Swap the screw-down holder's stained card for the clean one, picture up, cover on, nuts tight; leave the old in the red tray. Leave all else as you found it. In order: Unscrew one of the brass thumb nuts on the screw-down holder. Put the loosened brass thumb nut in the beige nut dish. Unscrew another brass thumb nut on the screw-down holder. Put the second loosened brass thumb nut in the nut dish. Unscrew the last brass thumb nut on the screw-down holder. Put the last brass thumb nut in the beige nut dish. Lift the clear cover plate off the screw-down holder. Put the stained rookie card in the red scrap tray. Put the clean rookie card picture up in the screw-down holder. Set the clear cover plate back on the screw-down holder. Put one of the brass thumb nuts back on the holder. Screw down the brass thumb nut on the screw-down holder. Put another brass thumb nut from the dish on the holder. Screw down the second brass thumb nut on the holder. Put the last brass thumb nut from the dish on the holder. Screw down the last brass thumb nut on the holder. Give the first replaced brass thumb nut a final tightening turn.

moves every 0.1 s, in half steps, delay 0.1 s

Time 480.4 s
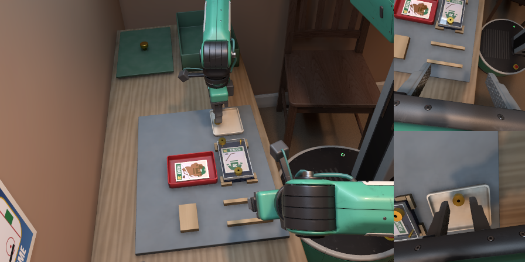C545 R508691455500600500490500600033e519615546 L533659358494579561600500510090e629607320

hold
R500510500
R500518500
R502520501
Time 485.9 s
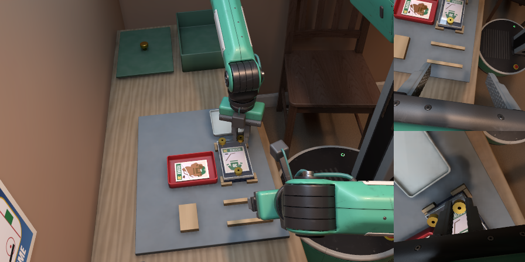C545 R523691431500600500595500470020e516600517 L533659358494579561600500510090e629607320

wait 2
R502500501500544500500
R502500501500588500500
R502500501500604500500
R500500503500604500500
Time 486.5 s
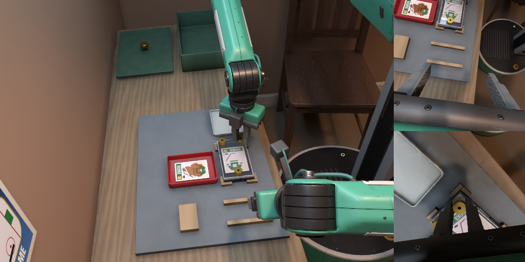C545 R524691431500600500581500441020e517601517 L533659358494579561600500510090e629607320

R500500503500606500500
R500500503500606500500
R500500503499606502500
R500500503499606502500
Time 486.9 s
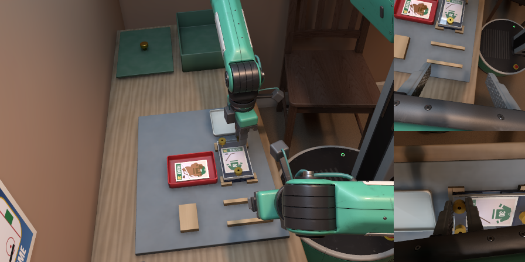C545 R524691430500600500515500401020e517604518 L533659358494579561600500510090e629607320

R500500503500606500500
R500500503498604499500
R502500504497606500500
R502500504499606502500
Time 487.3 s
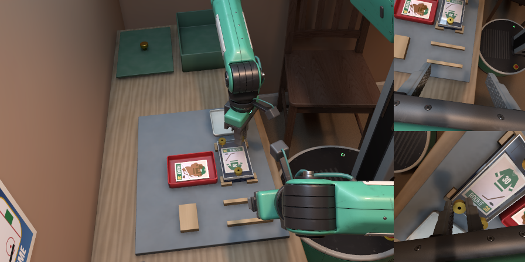C545 R524691430500600500440500420020e518608520 L533659358494579561600500510090e629607320

R502500504500604500500
R502500504500604500500
R502500504499606502500
R502500504499604502500
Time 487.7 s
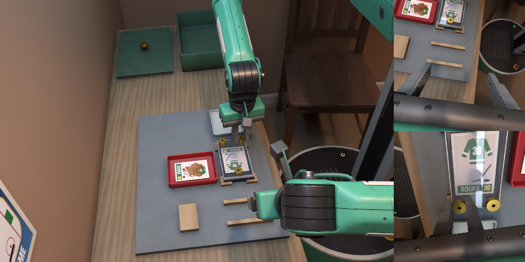C545 R523691430500600500401500488020e519613521 L533659358494579561600500510090e629607320

R501500506498604499500
R501502506498604499500
R501500506500604500500
R502500504500606500500
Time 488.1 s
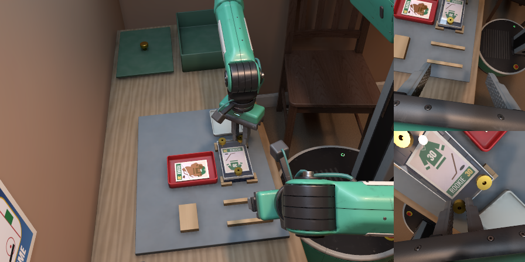C545 R523691430500600500422500562020e521618523 L533659358494579561600500510090e629607320

R502502504500604500500
R504502505500606500500
R504502505500604500500
R504502505500604500500
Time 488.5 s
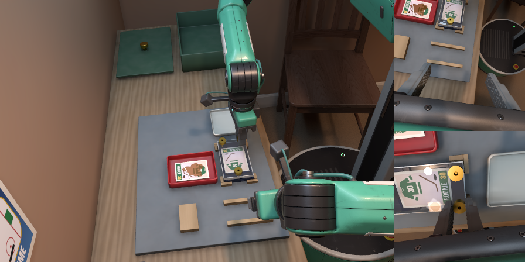C545 R523691430500600500481500598020e524624523 L533659358494579561600500510090e629607320

R504502505500606500500
R502502504500606500500
R502502504498604499500
R502502504498598499500
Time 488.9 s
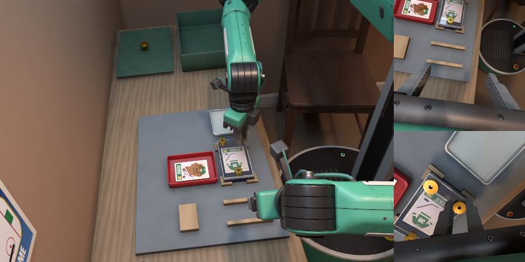C545 R523691430500600500565500576020e528631524 L533659358494579561600500510090e629607320

R501502506500560500500
R501502506500522500500
hold
hold
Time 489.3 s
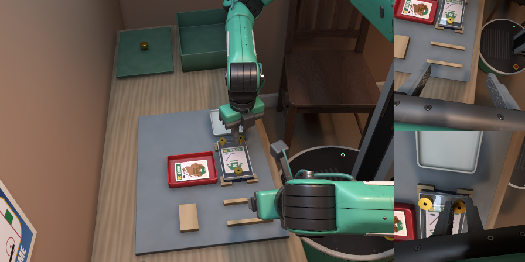C545 R523691430500600500592500538020e531636524 L533659358494579561600500510090e629607320

R501502506500498500510
hold
hold
hold
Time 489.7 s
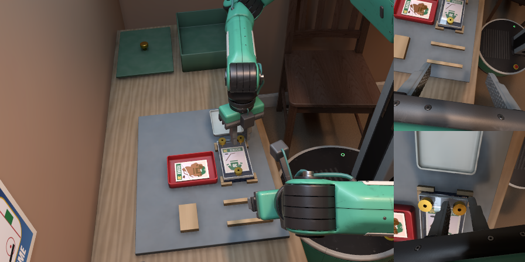C545 R523691431500600500592500538030e531636524 L533659358494579561600500510090e629607320

R504498501500492500500
R503498500500454500500
R502496501500412500500
R499496502499394502500
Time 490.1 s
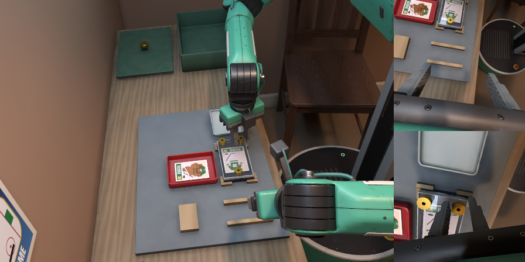C545 R524692430501600500585500552030e530635524 L533659358494579561600500510090e629607320

R502498501500390500500
R502496501500390500500
R502496501500392500500
R502496501500390500500
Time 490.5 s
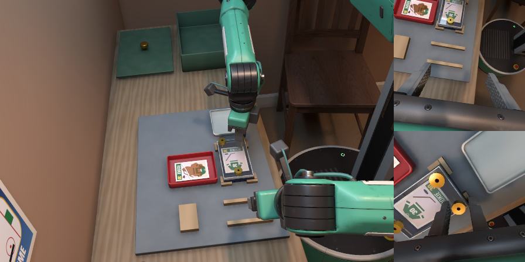C545 R524691430500600500521500598030e526627524 L533659358494579561600500510090e629607320

R502498501500390500500
R503498502500390500500
R502496501500390500500
R502496501500390500500
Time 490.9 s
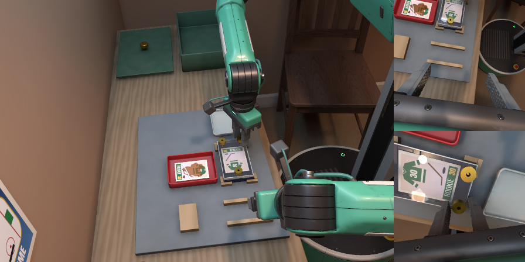C545 R524691430500600500441500581030e522620523 L533659358494579561600500510090e629607320

R500498503500392500500
R502498501500390500500
R502498501500390500500
R502496501500390500500
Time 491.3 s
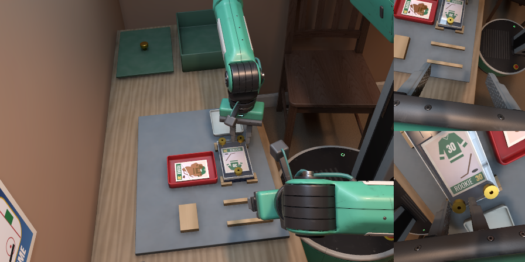C545 R524691430500600500401500511030e520614521 L533659358494579561600500510090e629607320

R502498504500390500500
R502496501500392500500
R502498501500392500500
R502498501500392500500
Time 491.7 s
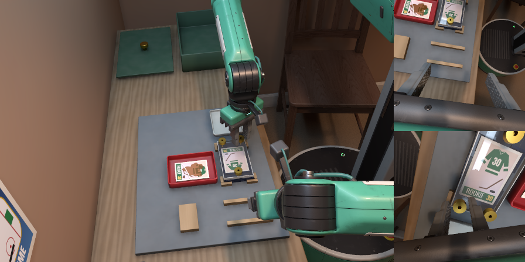C545 R524691430500600500425500433030e518608520 L533659358494579561600500510090e629607320

R503498502502390501500
R502496501502390501500
R502496501500398500500
R500498503500436500500
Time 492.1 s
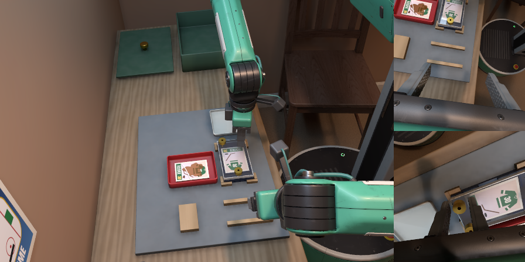C545 R524691430500600500498500400030e517604518 L533659358494579561600500510090e629607320

R500498503500478500500
hold
R502498501500500500470
hold
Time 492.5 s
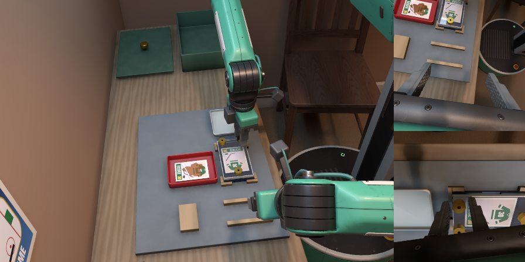C545 R523691430500600500527500404030e517603518 L533659358494579561600500510090e629607320

hold
hold
R503498502500508500500
R503498502500548500500
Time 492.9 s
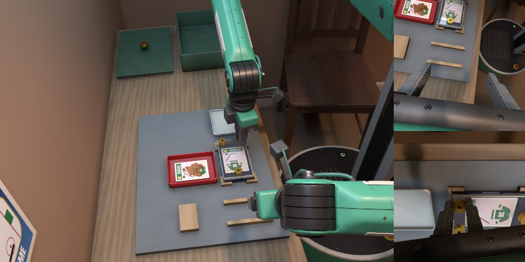C545 R523691430500600500527500404020e517603518 L533659358494579561600500510090e629607320

R502498504500588500500
R500498503500606500500
R500498503500608500500
R500500503498610499500
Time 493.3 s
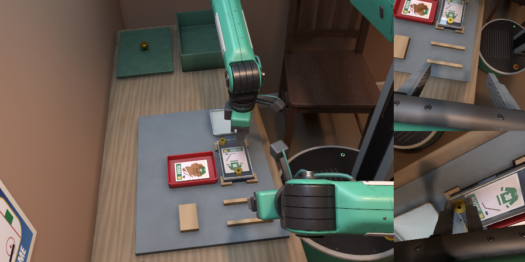C545 R524691430500600501472501404020e518605518 L533659358494579561600500510090e629607320

R502500501497608500500
R502500501499608502500
R502500501500608500500
R500500503499610502500
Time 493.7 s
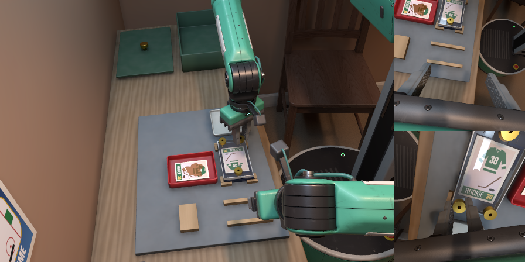C545 R524691430500600500410500455020e519609520 L533659358494579561600500510090e629607320

R500500503499610502500
R500500503497612500500
R500500503499610502500
R500500503500610500500
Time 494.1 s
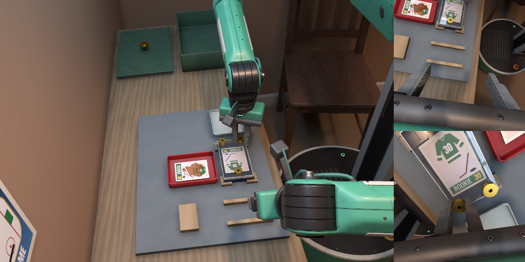C545 R524691430500600500407500537020e520615522 L533659358494579561600500510090e629607320

R500500503500610500500
R500500503500608500500
R502500504500608500500
R502500504499610502500
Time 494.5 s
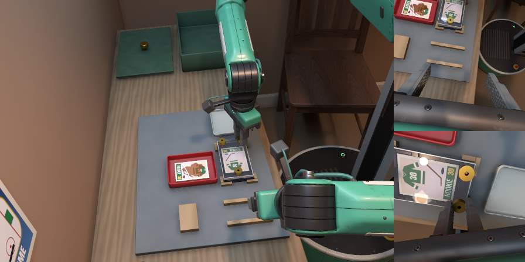C545 R524691430500600500465500594020e523621523 L533659358494579561600500510090e629607320

R502500504499610502500
R502500504500610500500
R502500504498608499500
R502500504498610499500
